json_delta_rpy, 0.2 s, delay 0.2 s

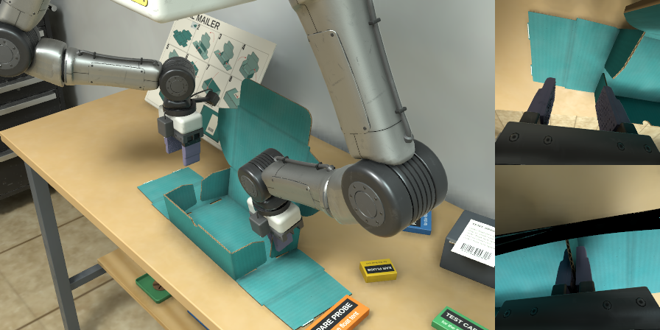R 162 -119 46, 25 0 -97, -1 -100 0, 3. L 138 180 116, 0 0 -100, -1 -100 0, 57. Base. Camera -448 -766 773, 53 66 -53, 77 -63 0

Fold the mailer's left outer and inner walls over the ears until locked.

{"right": {"grip": 0.04}, "left": {"position": {"x": 0.2, "y": 37.0, "z": -22.1}, "rotation": {"roll": 0.3, "pitch": -0.3, "yaw": 0.0}, "grip": 0.46}}
